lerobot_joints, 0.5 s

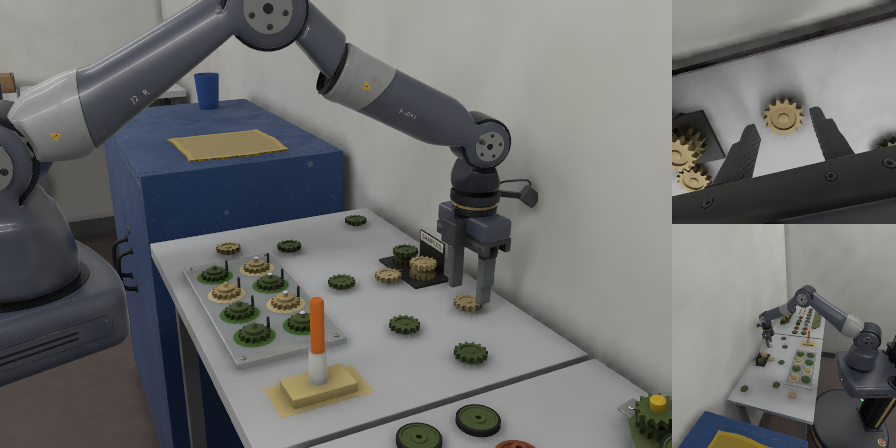R joints 28 69 49 0 63 -16, 600 -293 835, 0 0 -100, -21 -98 0, 54. Torso joints 524. Base. Camera -113 -849 1275, 59 72 -36, 77 -64 -1
{"j1.pos": 28.5, "j2.pos": 68.6, "j3.pos": 48.5, "j4.pos": 0.0, "j5.pos": 62.9, "j6.pos": -16.4, "grip.pos": 49, "t1.pos": 523.6, "forward.pos": 0.0, "left.pos": 0.0, "turn_left.pos": 0.0}

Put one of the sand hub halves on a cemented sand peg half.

{"j1.pos": 28.4, "j2.pos": 70.4, "j3.pos": 48.2, "j4.pos": 0.0, "j5.pos": 61.5, "j6.pos": -16.4, "grip.pos": 49, "t1.pos": 523.6, "forward.pos": 0.0, "left.pos": -0.1, "turn_left.pos": 0.0}
